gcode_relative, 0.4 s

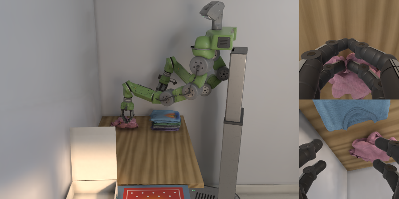R 428 -118 260, 34 0 -94, 0 100 0, 74, tips 18 -45 147, 18 45 147, -18 45 147, -18 -45 147. L 607 106 107, 9 1 -100, 97 25 9, 0, tips 19 3 147, 18 -6 148, -18 -12 145, -18 4 146. Base. Camera -151 1783 910, 31 -89 -33, -95 -33 -1

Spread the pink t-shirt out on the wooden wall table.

T1 G91 G1 X0.0 Y0.0 Z0.0 A0.0 B0.0 C0.0 S74.1
T2 G91 G1 X-2.0 Y16.8 Z44.6 A0.8 B-5.9 C0.0 S0.0
